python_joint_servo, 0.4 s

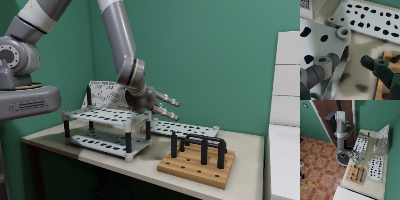R joints 35 33 -21 132 62 74 -90, 457 -194 198, 63 45 -63, 56 -83 -2, 36, tips 0 -30 176, 30 124 157, 0 29 178, -30 125 156. Torso joints 881. Camera -94 -797 410, 67 71 -20, 72 -69 -2
arm.servo_j([0.616, 0.578, -0.373, 2.300, 1.076, 1.299, -1.575])
arm.gripper.move(0.036)
arm.move_thumb(0.000, -0.030, 0.176)
arm.move_index(0.030, 0.124, 0.157)
arm.move_middle(0.000, 0.029, 0.178)
arm.move_ring(-0.030, 0.125, 0.156)
torso.move(0.881)

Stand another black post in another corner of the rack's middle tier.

arm.servo_j([0.659, 0.669, -0.441, 2.207, 1.236, 1.301, -1.512])
arm.move_thumb(0.000, -0.031, 0.176)
arm.move_ring(-0.030, 0.125, 0.157)
